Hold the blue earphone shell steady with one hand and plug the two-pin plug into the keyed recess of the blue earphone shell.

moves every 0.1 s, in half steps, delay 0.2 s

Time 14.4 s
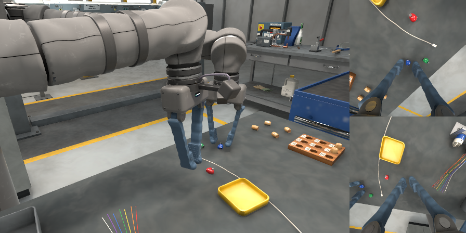C523 R510569355509599494446500416008e436510310 L534584402500600500410500543026e466511450

L500512500
hold
hold
hold
L498504498500498500485
L496504498500494500500
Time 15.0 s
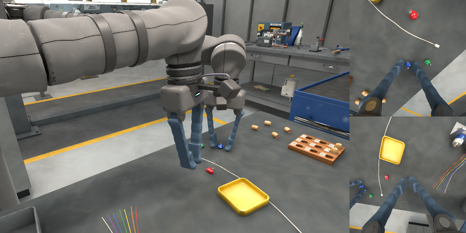C523 R509569355509599494446500416008e436510310 L534587402500600500410500544026e466512450

hold
hold
hold
hold
L498502500500500500495
hold
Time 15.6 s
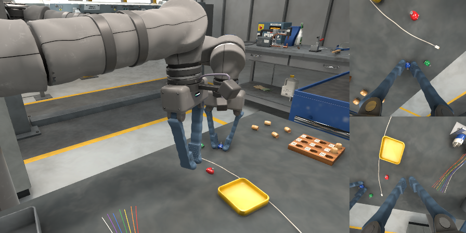C523 R509569355509599494446500416008e436510310 L534587402500600500409500541015e466513450

hold
L500502500
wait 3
L500486500500496500500
L498472500500492500500
L492456498500480500500
L482454498500470500500
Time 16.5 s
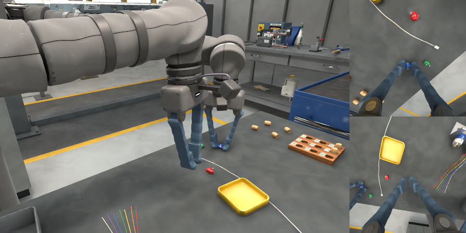C523 R510569355509599494446500416008e436510310 L534586402500600500409500541015e466512451

L472462496500462502500e502490532
L464476496500456502500
L460490494500454502500
L458496494500454500500
L456498495500454500500
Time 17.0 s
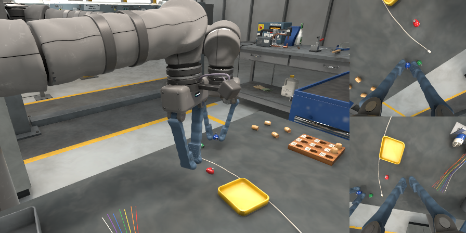C523 R510569355509599495446500416008e436510310 L528579401500600500401500515015e467510457

L456500497500454500500
L454500495500452502500
L456500497500452502500
L454500495500452502500
L456500497500454500500
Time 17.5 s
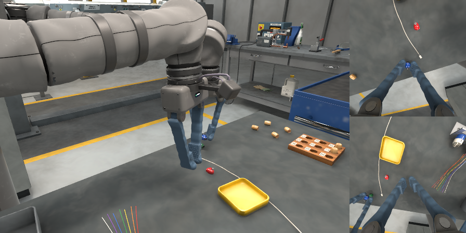C523 R510569355509599495446500416008e436510310 L520579400500600500401501485015e466511463

L456500497500454500500
L456502497500454500500
L456508499500454502500
L460516496500456502500
L470528498500460502500
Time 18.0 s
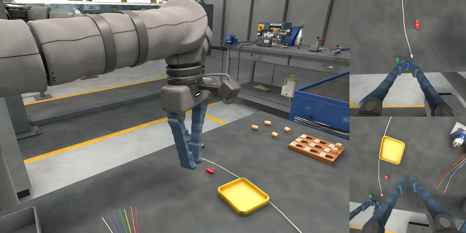C523 R509569355509599495446500416008e436510310 L511579399501600500412501453015e465513469

L480538498500468500500
L488542500500478500500
L494536500500486500500
L498524500
hold
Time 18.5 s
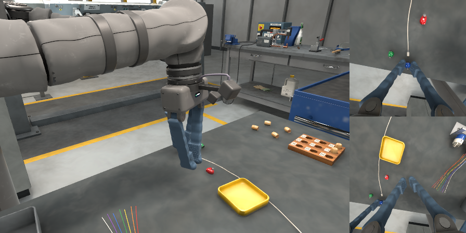C523 R510569355509599495446500416008e436510310 L506585399500600500425500433015e464519471

hold
hold
L500500500500500500511
hold
hold
hold
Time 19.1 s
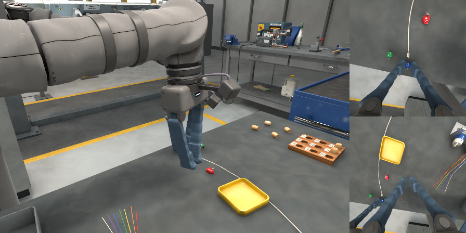C523 R509569355509599494446500416008e436510310 L506587399500600500427500432015e464520471

hold
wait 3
L498500500498502498500
L500494498490504490500e490518528
L502486498480506482500
L504480498470508474500
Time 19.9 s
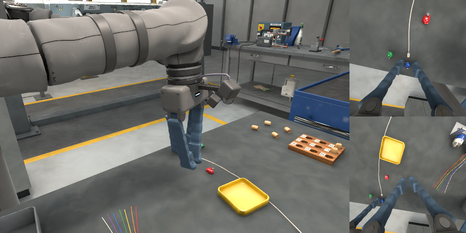C523 R510569355509599494446500416008e436510310 L506587399500600500427500432025e464520471

L504480498466510470500
L502482498462514470500
L502484496462514470500
L502484498460516470500
L502486498460514470500
